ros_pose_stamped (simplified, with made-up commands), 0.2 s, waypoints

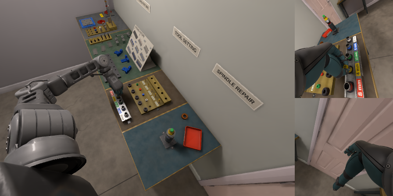R 344 -400 484, 0 0 -100, 100 0 0, 96, tips 15 -12 123, 21 106 124, 4 106 125, -13 107 122. L 249 613 71, 0 0 -100, -38 93 0, 7, tips 15 -34 124, 24 -58 125, 6 -54 125, -10 -43 56. Base. Head 63 56. Camera 192 64 784, 25 50 -83, 89 -45 0
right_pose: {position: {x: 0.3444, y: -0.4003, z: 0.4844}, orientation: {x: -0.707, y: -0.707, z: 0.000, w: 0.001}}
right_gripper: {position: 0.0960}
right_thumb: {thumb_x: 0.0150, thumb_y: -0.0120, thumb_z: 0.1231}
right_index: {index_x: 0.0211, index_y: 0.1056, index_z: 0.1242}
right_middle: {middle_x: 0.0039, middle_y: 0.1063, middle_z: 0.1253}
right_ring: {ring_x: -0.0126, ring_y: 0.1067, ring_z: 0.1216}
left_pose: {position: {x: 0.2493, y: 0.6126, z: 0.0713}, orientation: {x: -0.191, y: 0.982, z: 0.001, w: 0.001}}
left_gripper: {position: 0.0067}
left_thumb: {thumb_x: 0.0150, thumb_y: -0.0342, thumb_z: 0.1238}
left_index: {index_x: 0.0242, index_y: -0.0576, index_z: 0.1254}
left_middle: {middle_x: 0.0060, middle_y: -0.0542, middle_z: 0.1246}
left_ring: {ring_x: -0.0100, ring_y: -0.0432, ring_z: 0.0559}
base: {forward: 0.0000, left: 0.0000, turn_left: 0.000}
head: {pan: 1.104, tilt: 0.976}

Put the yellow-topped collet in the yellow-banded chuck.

right_pose: {position: {x: 0.3445, y: -0.4003, z: 0.4847}, orientation: {x: -0.707, y: -0.707, z: 0.000, w: 0.001}}
left_pose: {position: {x: 0.2493, y: 0.6126, z: 0.0693}, orientation: {x: -0.198, y: 0.980, z: 0.001, w: 0.001}}
left_gripper: {position: 0.0000}
left_thumb: {thumb_x: 0.0155, thumb_y: -0.0392, thumb_z: 0.1228}
left_index: {index_x: 0.0237, index_y: -0.0546, index_z: 0.1244}
left_middle: {middle_x: 0.0060, middle_y: -0.0532, middle_z: 0.1241}
left_ring: {ring_x: -0.0100, ring_y: -0.0428, ring_z: 0.0559}
